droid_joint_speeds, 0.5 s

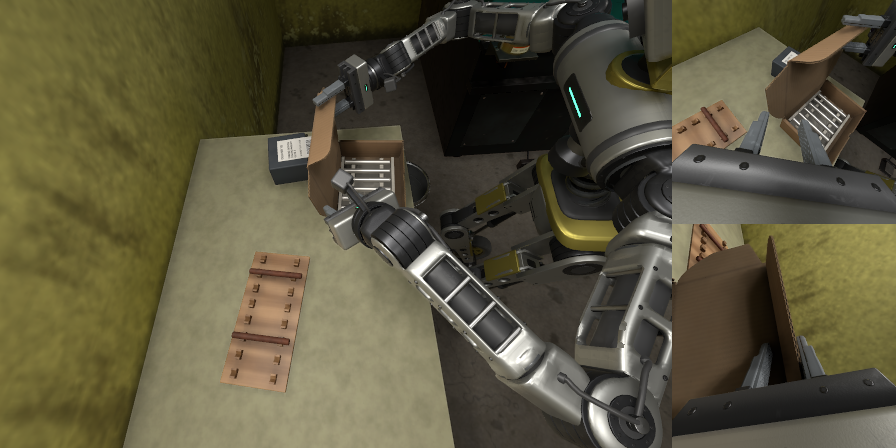R joints 65 46 -67 107 -151 23 -38, 583 -61 243, 76 64 -13, 18 0 98, 36. L joints 79 64 -67 106 -80 55 -14, 519 184 233, 46 -61 -64, -80 -60 0, 42. Torso joints 386. Base. Camera 463 485 723, 11 -47 -88, -99 -10 -7

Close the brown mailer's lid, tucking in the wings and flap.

[0.67, 0.20, -0.30, 0.06, 1.31, 0.38, -0.33, 0.49, 0.00, 0.00, 0.00, 0.00, 0.00, 0.00, 0.00, 0.62, 0.000, 0.000, 0.000, 0.000]
